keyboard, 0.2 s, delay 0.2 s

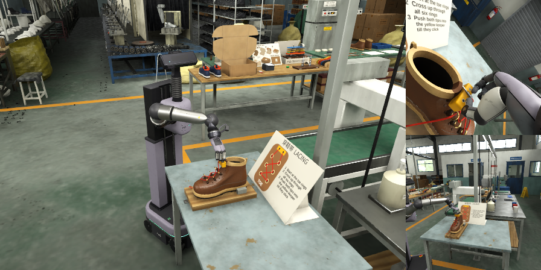R 82 761 1257, 1 100 0, 31 0 -95, 5, tips 15 26 91, 15 53 92, 6 36 62, -8 33 55. Base. Camera 968, 0 44 90, 100 1 0

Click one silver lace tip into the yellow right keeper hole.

> a1 f1 e2 index -1 1 0
